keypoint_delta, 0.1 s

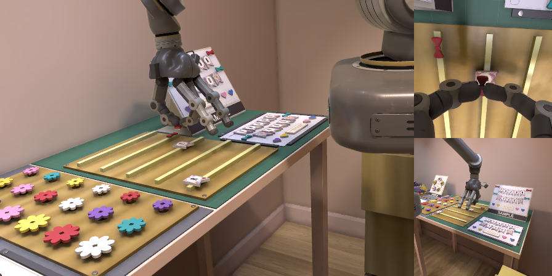R -85 264 968, 4 100 -3, 81 -5 -58, 2, tips 0 -15 158, 30 111 167, 0 10 160, -30 111 167. Camera 321, -3 30 95, 100 9 0

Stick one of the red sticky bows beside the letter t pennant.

R546500524506500498499500503t500502499i500500500m500497498r500500500
